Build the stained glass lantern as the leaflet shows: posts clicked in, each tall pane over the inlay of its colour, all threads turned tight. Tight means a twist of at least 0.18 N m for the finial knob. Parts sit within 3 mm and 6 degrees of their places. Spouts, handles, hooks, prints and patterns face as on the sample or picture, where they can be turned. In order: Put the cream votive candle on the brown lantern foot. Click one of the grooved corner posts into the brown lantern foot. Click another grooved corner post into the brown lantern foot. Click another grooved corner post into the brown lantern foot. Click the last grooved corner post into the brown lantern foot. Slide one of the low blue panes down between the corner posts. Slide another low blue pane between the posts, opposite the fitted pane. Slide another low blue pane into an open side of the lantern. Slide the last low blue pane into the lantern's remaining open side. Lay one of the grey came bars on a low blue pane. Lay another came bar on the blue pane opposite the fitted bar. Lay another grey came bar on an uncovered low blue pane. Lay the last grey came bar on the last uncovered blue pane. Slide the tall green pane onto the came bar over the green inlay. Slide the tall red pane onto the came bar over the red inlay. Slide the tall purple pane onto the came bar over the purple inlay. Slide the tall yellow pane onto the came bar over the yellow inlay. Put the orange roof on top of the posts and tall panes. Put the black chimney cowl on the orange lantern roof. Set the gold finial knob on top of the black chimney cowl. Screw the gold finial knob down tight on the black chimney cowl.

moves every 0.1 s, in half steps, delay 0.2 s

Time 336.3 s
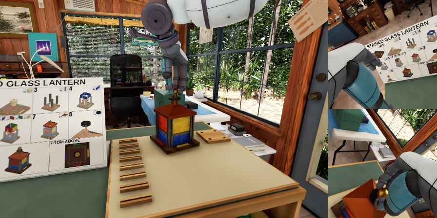C515 R510523402501600500556500583020t522537653i534577655m509578654e599451334 L409491314500600499557499418119t522514652i530370654m506370654e378490201

R502500499499400503500t499500500i500502500m500502500
R502498499499400503500t499497500i500504500m500504500e603570503
R499498498499404503500t499493500i500508500m500507500
R500500500499410503500m500507500
R500500500499418503500
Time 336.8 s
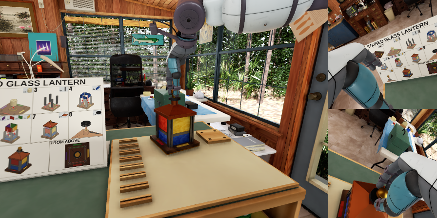C515 R510523402501600499481501598025t521535653i534580655m509580654e622462334 L409491314500600499557499418119t522514652i530370654m506370654e378490201

R500498500497422504500i499502500
R500498500497422504500e516554517
R498498501497422504500
R499500503499422503500
R499498503499420503500
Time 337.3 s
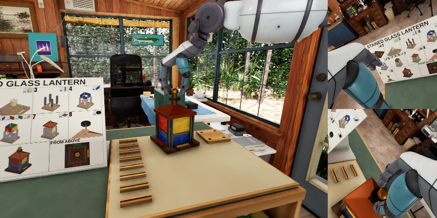C515 R510523401501600500418501558038t521529653i534587655m509587654e632476336 L409491314500600499557499418119t522514652i530370654m506370654e378490201

R498498501497416504500
R498498501497416504500t501503500i500498500m500499500
R498498501498418501500t501507500i500495500m500495500
R498498501498424501500t501510500i500491500m500492500
R497498499498444501500t500505500m500489500
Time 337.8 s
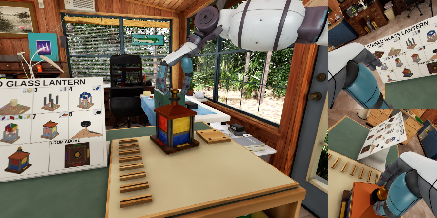C515 R510523402500600500401500486038t521529653i533587655m509587654e623484343 L409491314500600499557499418119t522514652i530370654m506370654e378490201

R498498501500468500500t500504500i500494500m500495500
R500498500500486500500t499500500i500498500m499500500
Rt500507498i500498499m500499499
Rt501513496i499496498m500496498
Rt501512497m500495498
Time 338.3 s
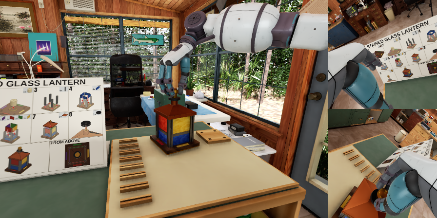C515 R510522402500600500416500446022t522536654i533577655m509579655e611485348 L409491314500600499557499418119t522514652i530370654m506370654e378490201

Ri499495499m500494498
hold
hold
hold
R500500500500520500500e521506496
R500502500500544500500
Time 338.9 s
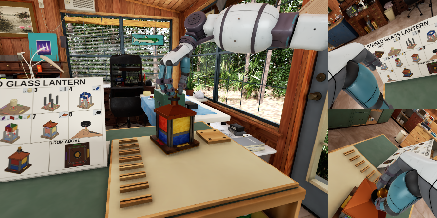C515 R510522402500600499416500446019t522538653i533577654m509579654e611485348 L409491314500600499557499418119t522514652i530370654m506370654e378490201

R500502500500568500500
R501504502501584502500t501513496i499494498m499493497
R501504502503586501500t501515496m499492497
R500504500503582501500i499493498
R498504501501580502500e542478472
